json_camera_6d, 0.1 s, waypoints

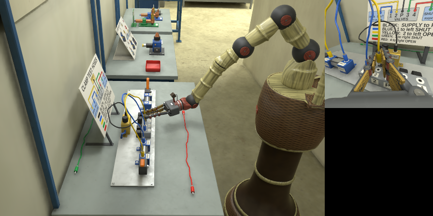R -84 41 1617, -93 28 -25, -37 -53 76, 14. Base. Camera 1880, 3 -84 -54
{"arm": {"position": [-0.084, 0.041, 1.617], "rotation": [-0.083, -0.800, -0.594, -0.370, -0.529, 0.764], "gripper": 0.014}, "base": [0.000, 0.000, 0.000]}

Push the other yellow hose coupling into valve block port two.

{"arm": {"position": [-0.085, 0.041, 1.616], "rotation": [-0.085, -0.800, -0.594, -0.371, -0.528, 0.764], "gripper": 0.000}, "base": [0.000, 0.000, 0.000]}
